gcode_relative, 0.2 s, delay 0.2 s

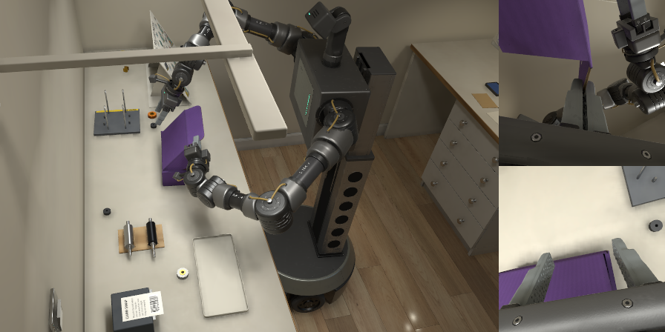R 665 -74 188, 46 1 -89, 1 -100 0, 70. L 530 100 205, -7 -100 4, 41 1 91, 2. Base. Camera 611 1418 1341, -15 -71 -69, -99 14 7

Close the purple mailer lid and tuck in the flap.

T1 G91 G1 X12.1 Y24.4 Z-31.3 A-0.1 B0.4 C0.0 S70.1
T2 G91 G1 X-2.8 Y-0.8 Z-6.8 A0.1 B-8.1 C-0.2 S0.0
